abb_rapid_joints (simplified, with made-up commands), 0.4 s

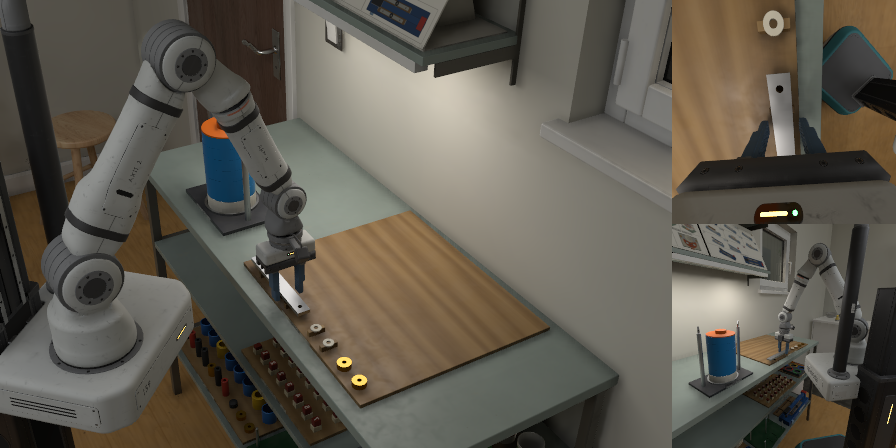R joints -48 27 130 0 23 -86, 329 293 35, 1 0 -100, -72 -69 -1, 42. Torso joints 531. Base. Camera 764 -1030 1099, -20 81 -54, 97 25 0
MoveAbsJ [-47.5,26.6,129.8,-0.3,23.2,-86.1], v10, fine, tool0;
g_MoveTo 42.4;
Set_torso [531.5];
Set_base [0.0,0.0,0.0];

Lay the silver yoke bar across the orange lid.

MoveAbsJ [-47.5,26.6,129.8,-0.3,23.1,-86.1], v10, fine, tool0;
g_MoveTo 2.4;
